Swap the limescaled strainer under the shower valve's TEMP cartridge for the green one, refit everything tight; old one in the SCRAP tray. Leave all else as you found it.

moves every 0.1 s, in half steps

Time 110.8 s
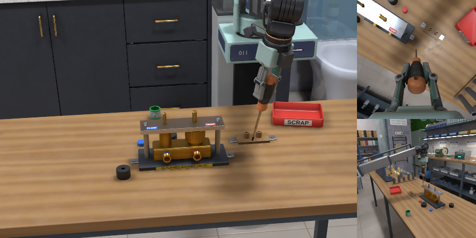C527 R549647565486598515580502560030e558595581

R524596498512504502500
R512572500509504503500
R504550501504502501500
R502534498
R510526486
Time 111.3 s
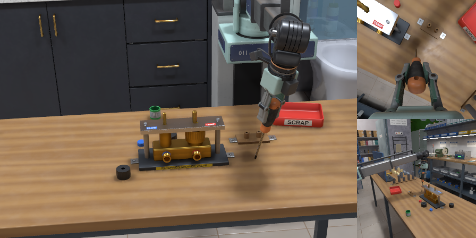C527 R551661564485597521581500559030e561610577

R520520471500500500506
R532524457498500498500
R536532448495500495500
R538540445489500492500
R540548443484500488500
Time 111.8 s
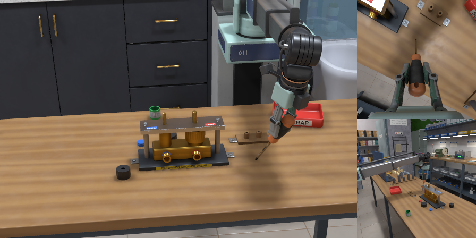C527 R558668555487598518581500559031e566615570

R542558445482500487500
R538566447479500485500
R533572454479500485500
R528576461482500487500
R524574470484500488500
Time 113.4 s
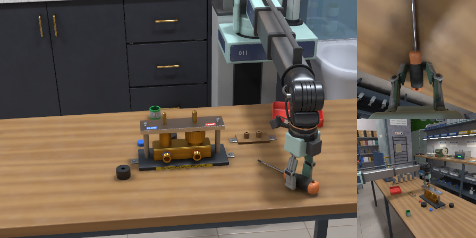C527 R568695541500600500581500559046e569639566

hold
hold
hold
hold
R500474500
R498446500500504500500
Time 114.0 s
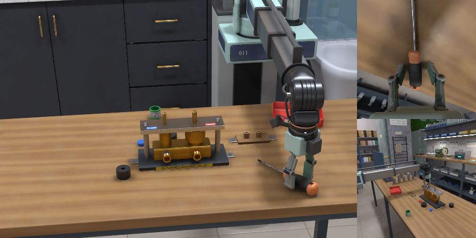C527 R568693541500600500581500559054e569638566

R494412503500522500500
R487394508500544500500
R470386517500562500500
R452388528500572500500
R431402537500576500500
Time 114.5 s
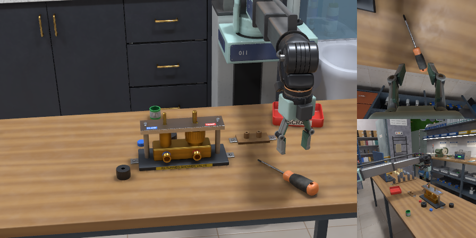C527 R562670544500600500597500524054e565619569

R416418546502580500522
R405434553502590500500
R398448557500600500500
R392460559500604500500
R388470560500602500500
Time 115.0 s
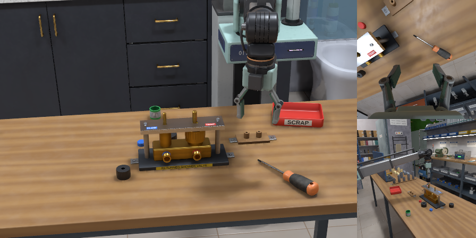C527 R541657556500600500589499454076e546606579

R388478562502596500500
R386482562502590502500
R386488562500584502500
R386494562500580502500
R392502559500576500500
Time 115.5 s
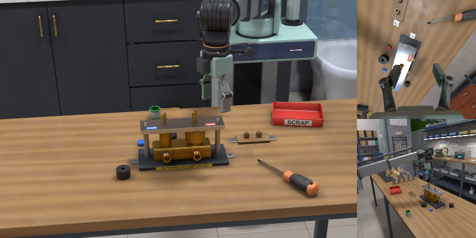C527 R516654570500600500542500409076e524603592

R403510554500572500500
R429522539500560500500
R455530525500544500500
R480526511
R491514506500510502500
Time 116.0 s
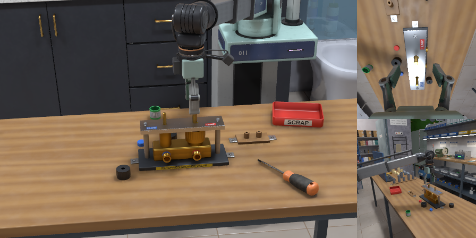C527 R503659577501600500507500400076e511607600

R498504500
hold
hold
hold
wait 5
R500518502
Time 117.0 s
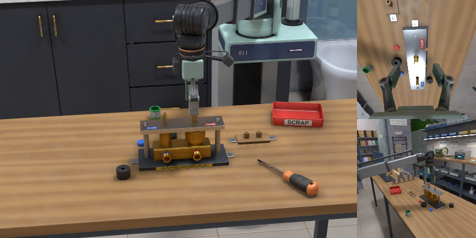C527 R503659577500600500507500400076e512607600

R500538502
R500552500
R500554500
R500550500
R500540500
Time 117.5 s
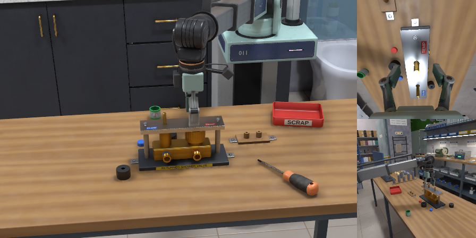C527 R503669577500600500507500400076e512616600

R500526500
hold
hold
hold
R500500500500500500475
hold
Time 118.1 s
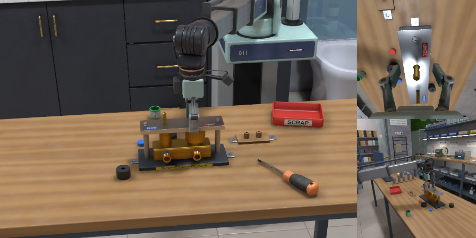C527 R503672577500600500507500400076e512619600

hold
hold
hold
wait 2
R500500500500500500492
hold
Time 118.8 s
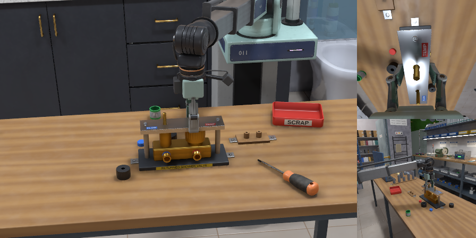C527 R503672577500600500507500400058e512619600

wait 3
R500496500
R500492500
R500486500
R500484500
R500486500
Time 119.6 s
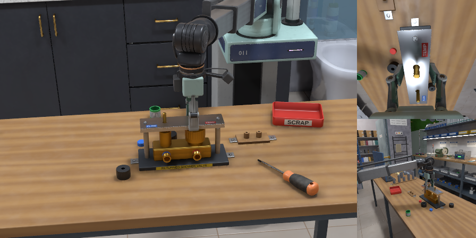C527 R503670577500600500507500400058e512617600

R500490500
hold
hold
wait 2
R500478500
R500456500
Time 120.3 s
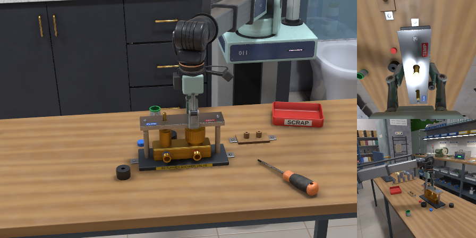C527 R503668577500600500507500400058e512616600

R500436498
R501432494
R501442482
R502458463
R504482435
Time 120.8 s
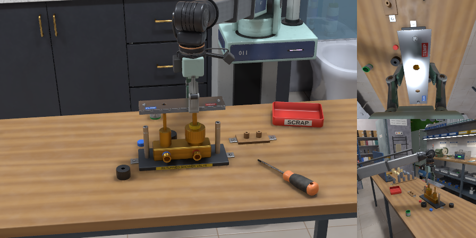C527 R504656574500600500507500400058e512604597

R506506408
R508534394
R508558394
R506580408
R504598424
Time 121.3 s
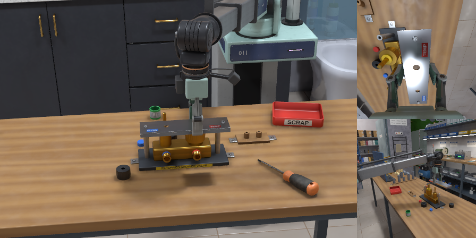C527 R505664553500600500507500400058e512611576

R504612447
R502618463
R503614477
R502600488
R501574496
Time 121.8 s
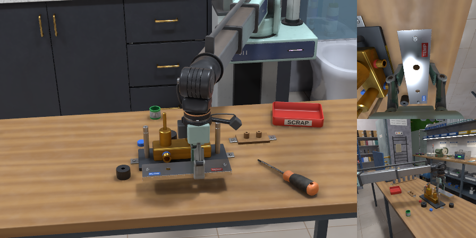C527 R505689545500600500506500400058e512633569

R500548500
R500530500
R500520500
R500512500
R500506500
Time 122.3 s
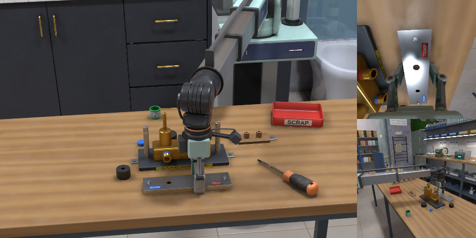C527 R505696544500600500507500400058e513640569

hold
hold
R500500500500500500518
hold
hold
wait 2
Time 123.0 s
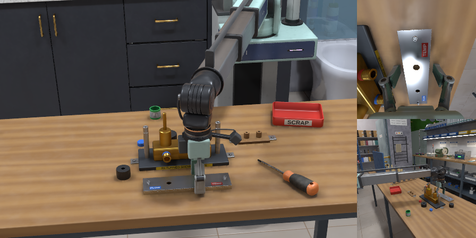C527 R505697544500600500507500400076e513640569

hold
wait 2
R500474500500490500500
R500444502500476500500
R500408510500448500500
R499388520500422500500
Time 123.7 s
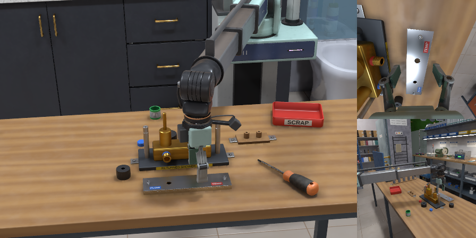C527 R505686545500600500526500403076e513633569

R500382540502398500500
R499388561502386500470
R499408585500382500500
R498430604500384498500
R500456613500394500500
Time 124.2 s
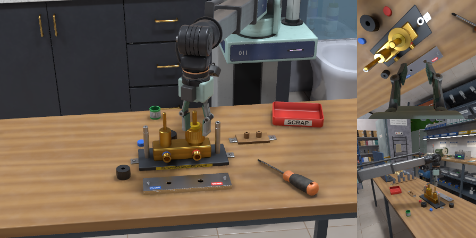C527 R505666559500600500585500448045e513613583

R499480609500408500500
R500506587500424500500
R499528559502438500500
R499542531502458500500
R500546512502476500500
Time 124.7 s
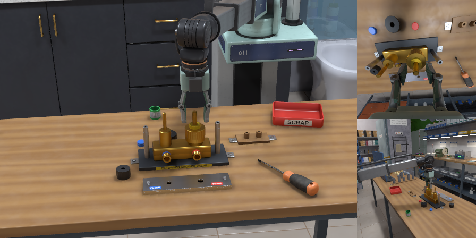C527 R505668577500600500600500504046e513615600

R499532504500490500500
R500518500500496500479
hold
hold
hold
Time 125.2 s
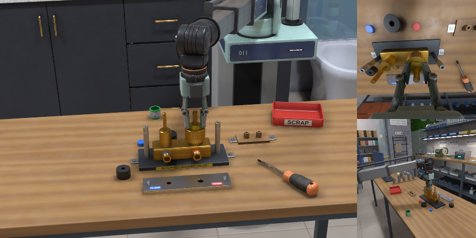C527 R505672577500600500600500507029e513618600

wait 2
R500474500
R500446500
R500420500
R501414504
R507426517
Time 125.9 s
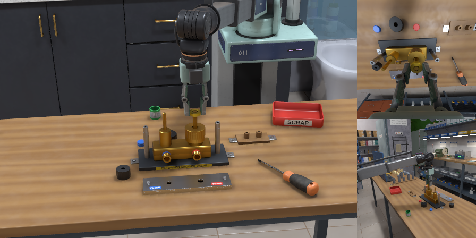C527 R505660577500600500600500507029e513608600

R514450536
R525480567
R535508592
R539538607
R539564605
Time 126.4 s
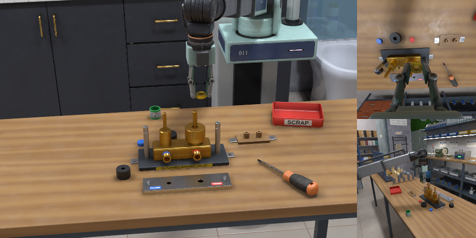C527 R510655589500600500600500507029e518605615

R532592588
R527610569
R520624548
R513628532
R507616519
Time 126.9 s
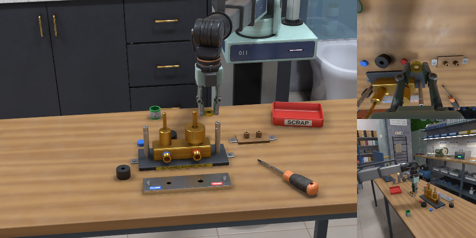C527 R516680607500600500600500507029e524626630

R504598510
R501570504
R500546502
R500524500
hold
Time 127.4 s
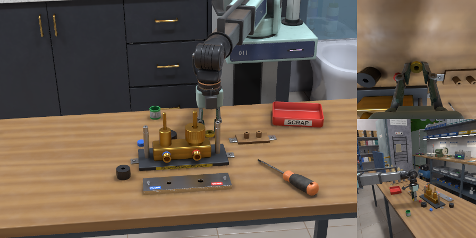C527 R517695608500600500600500507029e524640631

hold
hold
R500500500500500500517
hold
hold
hold
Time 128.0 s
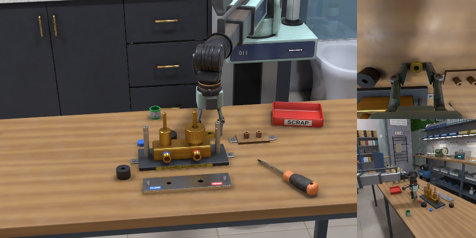C527 R517696608500600500600500507046e524640631

hold
hold
R500476500500514500500
R500448498500534500500
R499418496500566500500
R497404492500596500500
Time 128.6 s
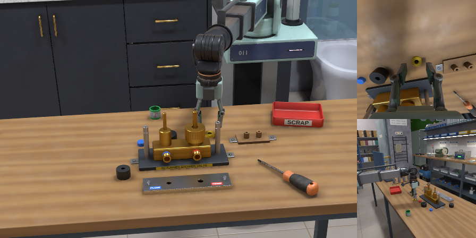C527 R517688608500600500599500488046e524634631

R494400487500616500500
R493404481500624500500
R490412475500624500500
R489420467500624500524
R482424452500624500500
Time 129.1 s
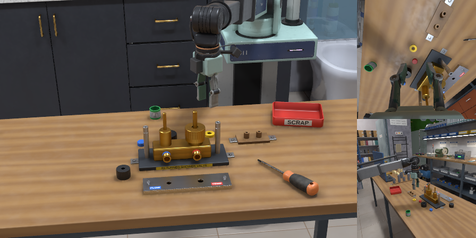C527 R515666602500600500544500410048e523615627

R476430437502626500500
R469444418500626500500
R465464408500624500500
R465492408500614500500
R469516420500608500500
